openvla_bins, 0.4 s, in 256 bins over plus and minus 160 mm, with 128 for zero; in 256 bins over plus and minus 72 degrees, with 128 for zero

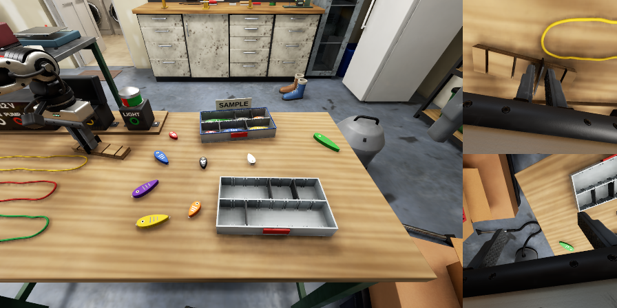R 308 -21 216, 0 71 71, -98 -13 13, 110. L -397 -30 527, 0 71 70, -98 -12 12, 17. Base. Head 6 45. Camera 1225, 0 -71 -70

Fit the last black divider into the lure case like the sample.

128 128 128 128 128 128 255 128 128 128 128 128 128 0 128 128 128 128 128
